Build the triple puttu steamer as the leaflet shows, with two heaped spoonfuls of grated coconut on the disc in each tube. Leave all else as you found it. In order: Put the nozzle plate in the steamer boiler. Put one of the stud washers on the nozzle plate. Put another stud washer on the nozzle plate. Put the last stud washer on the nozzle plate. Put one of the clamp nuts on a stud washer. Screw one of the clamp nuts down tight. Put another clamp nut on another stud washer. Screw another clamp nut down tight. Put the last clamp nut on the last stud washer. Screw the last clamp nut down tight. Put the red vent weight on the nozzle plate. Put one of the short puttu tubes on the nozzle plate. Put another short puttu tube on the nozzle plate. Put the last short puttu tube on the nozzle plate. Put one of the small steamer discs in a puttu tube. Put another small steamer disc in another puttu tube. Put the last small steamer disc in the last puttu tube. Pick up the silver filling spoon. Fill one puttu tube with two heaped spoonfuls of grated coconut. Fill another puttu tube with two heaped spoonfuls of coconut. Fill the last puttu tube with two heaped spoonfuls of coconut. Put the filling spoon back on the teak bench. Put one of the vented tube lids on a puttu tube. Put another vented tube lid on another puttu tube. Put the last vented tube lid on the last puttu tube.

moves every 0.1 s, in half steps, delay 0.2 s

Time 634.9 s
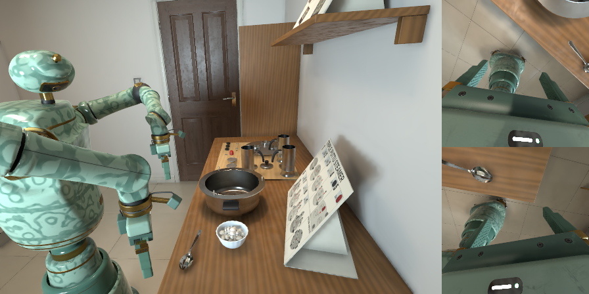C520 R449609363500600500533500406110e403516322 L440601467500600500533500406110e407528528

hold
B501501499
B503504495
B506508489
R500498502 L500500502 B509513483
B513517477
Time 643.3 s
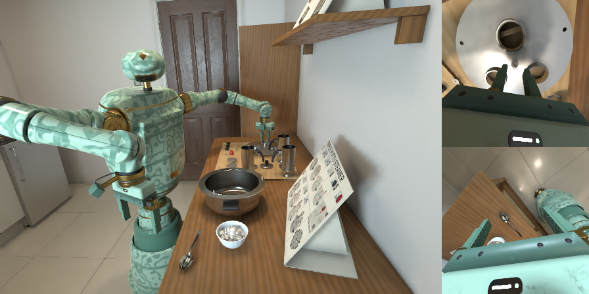C520 R441601383500600500414500551110e372522384 L564628625500600500582500443033e495549624

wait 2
L498520500
L496540500
L496544500
L498536500
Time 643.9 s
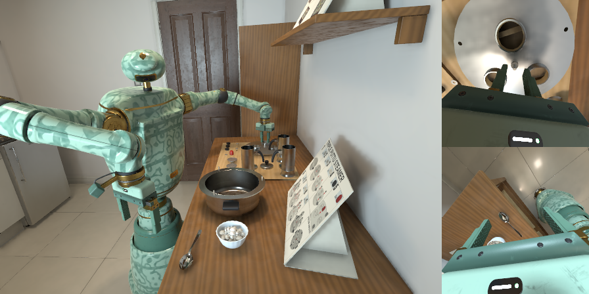C520 R441601383500600500414500551110e372522384 L563632624500600500582500443033e497550623

L500522500
L500510500
hold
R500500502
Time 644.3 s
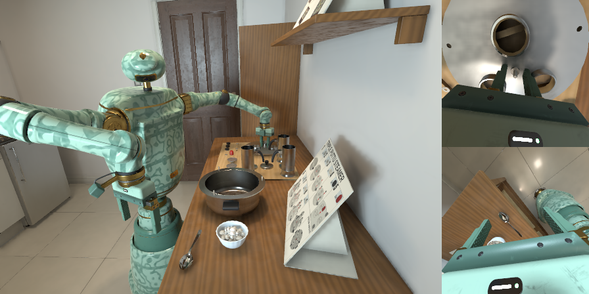C520 R441601383500600500414500551110e372522384 L563637624500600500582500443033e498551621

L500502500500500500467
hold
hold
hold
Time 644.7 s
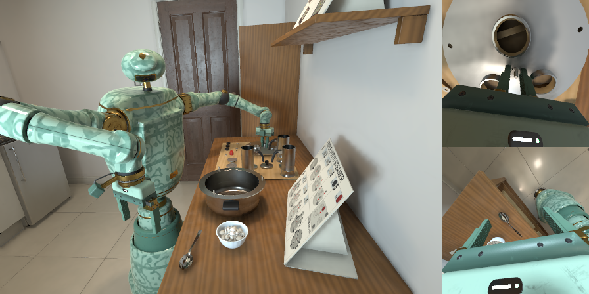C520 R441601383500600500414500551110e372522384 L563637624500600500582500443017e498551621

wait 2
L500486500
L500466500
L494434494500502500500
L487406487500504500500
L483388481500504498500
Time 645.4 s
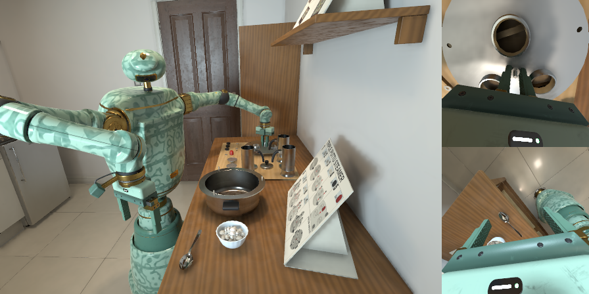C520 R441601384500600500414500551110e372522384 L563630624500600500582501442018e496549624

L480384476500504500500
L474388468498506500500
L469394459498506500500
L460400447500506500500
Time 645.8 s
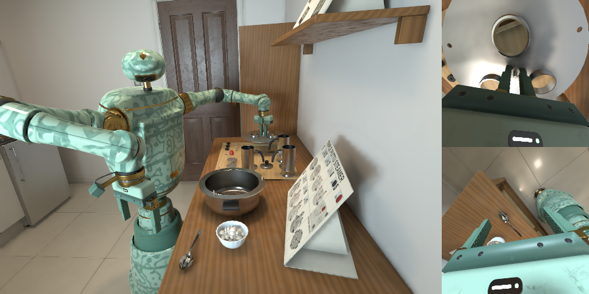C520 R441601384500600500414500551110e372522384 L560610620500600501580500440018e487548630

L451408434500506500500
L446422423500506500500
L445434415500506502500
L443446409498506502500
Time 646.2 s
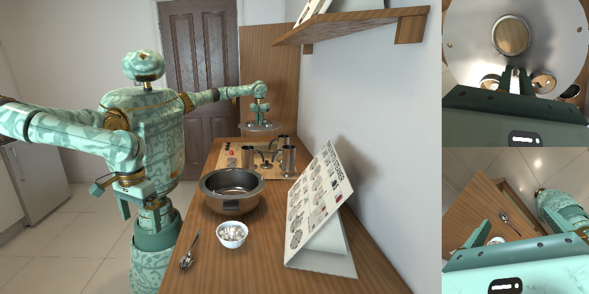C520 R441601383500600500414500551110e372522384 L551591608501600500577500436018e483548632

L441456405498506502500
L440468399500506500500
L442478397500506500500
L444486395500506502500
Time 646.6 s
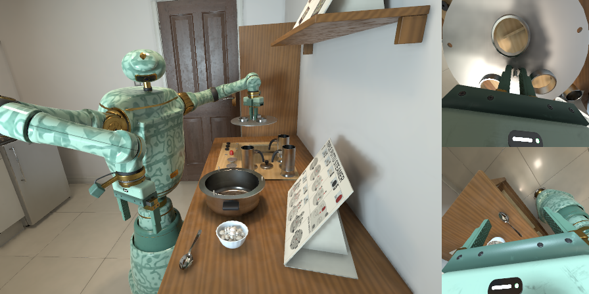C520 R441601384500600500414500551110e372522384 L538580586501600501574500433018e485546631

L446490393498506502500
L447496389498506502500e543462461
L450502392498506500500e548458454
L452506392500508500500
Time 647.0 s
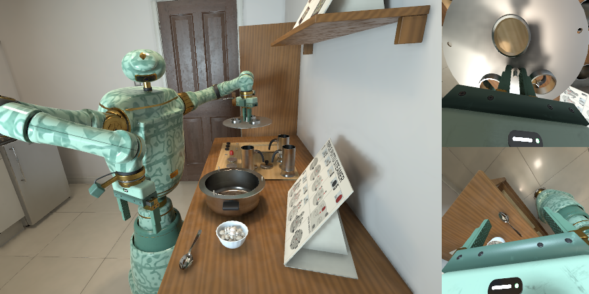C520 R441601383500600500414500551110e372522384 L528579566500600500572500431018e493540625

L454512392500508502500
L457516390498506502500
L459518390498506500500
L461520391498506500500
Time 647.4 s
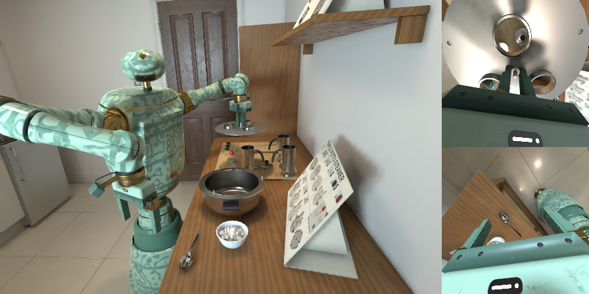C520 R441601383500600500414500551110e372522384 L519581543500600501569500427018e506533611

L465524389498506502500
L467528387498506502500
L469530389498506500500
L471532391500506500500
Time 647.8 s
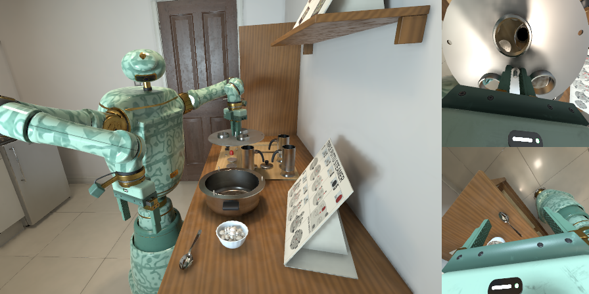C520 R441601383500600500414500551110e372522384 L511588517500600500566500425018e517532589

L473534389500508500500
L479538390498508500500
L480542392498506500500
L482546396498504500500
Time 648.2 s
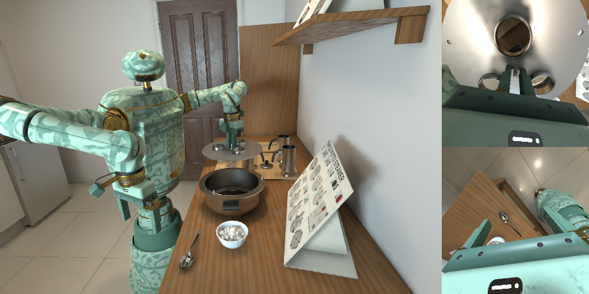C520 R441601383500600500414500551110e372522384 L506596494500600501562500422018e522535564

L486546403498506500500
L492538427
L496528454
L496516478
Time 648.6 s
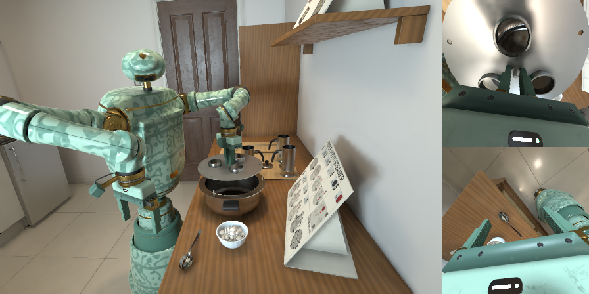C520 R441601383500600500414500551110e372522384 L504606475500600501559500420018e520541544

L497506490
hold
L498498498
hold
